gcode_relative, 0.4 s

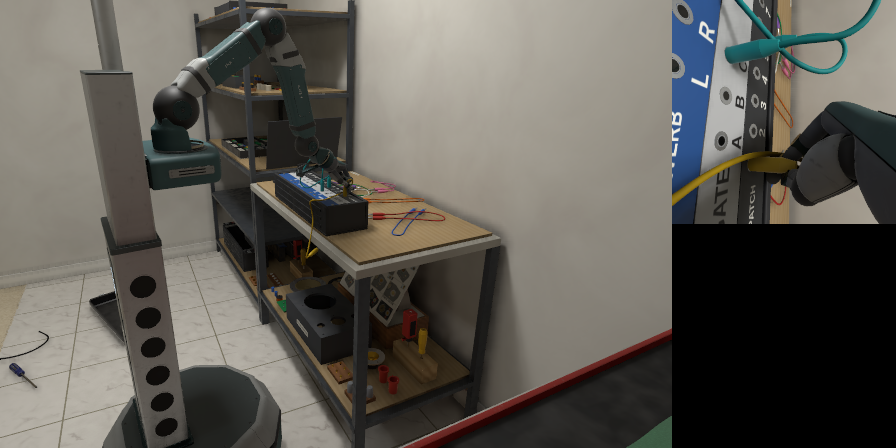R 612 17 913, 40 -42 -81, 77 63 6, 0, tips 8 52 117, 19 40 119, 7 46 59. Base. Camera -190 -1230 1339, 48 80 -35, 86 -51 0

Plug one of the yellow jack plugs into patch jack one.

G91 G1 X0.0 Y0.0 Z0.0 A0.0 B0.0 C0.0 S12.8
M100 (thumb) -1.8 -41.5 14.8
M100 (index) -8.5 42.4 16.7
M100 (middle) -0.4 -2.0 9.6
